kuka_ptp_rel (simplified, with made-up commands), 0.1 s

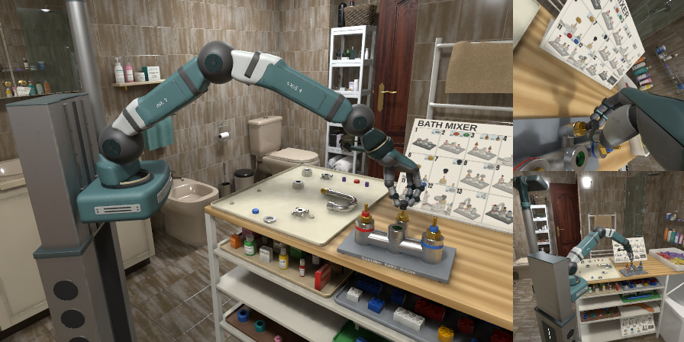R joints 13 49 71 21 -24, 769 -161 1005, 3 -26 -97, 99 11 0, 14, tips 15 34 124, 25 64 125, 6 62 125. Torso joints 671. Base. Camera 358 -923 1359, 6 95 -31, 100 -8 -4

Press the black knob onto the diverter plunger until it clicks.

PTP_REL {A1 -0.01, A2 0.22, A3 0.00, A4 -0.16, A5 0.21}
GRIP(0.4)
